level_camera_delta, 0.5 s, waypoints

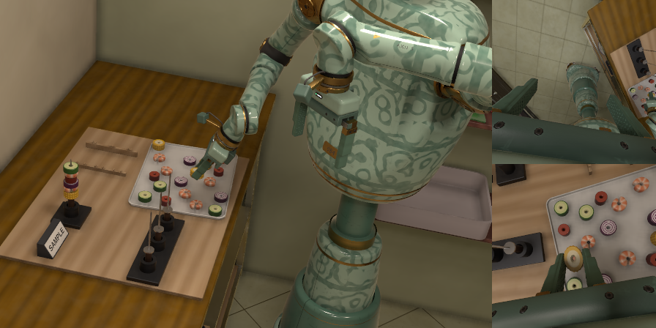R 5 1128 1700, -49 87 7, 15 0 99, 26. L 216 694 1172, 0 100 0, -59 0 81, 110. Base. Camera 1254, 6 54 84, 99 -12 0

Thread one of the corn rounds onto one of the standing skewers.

R471412413500494500493 L500500500 B500500500
